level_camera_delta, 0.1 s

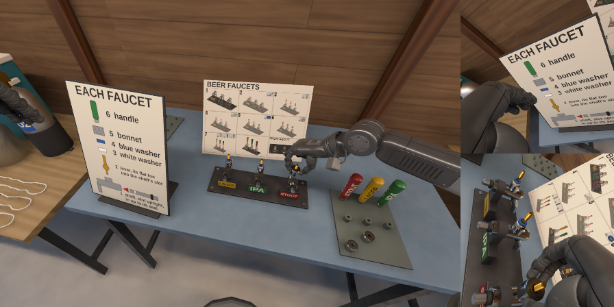R 212 488 410, -4 100 3, -74 -5 67, 21, tips 15 30 124, 24 65 125, 6 65 125, -10 43 56, -22 41 51. L -323 196 221, 0 100 0, 16 0 -99, 96, tips 15 12 123, 21 -106 124, 4 -106 125, -13 -107 122, -28 -104 102. Base. Head -9 45. Camera 619, 0 71 70, 100 0 0

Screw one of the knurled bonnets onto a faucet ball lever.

R500501500501540500485t501516495i498490497m500492497r500499500l500500500 L500500500 B500500500
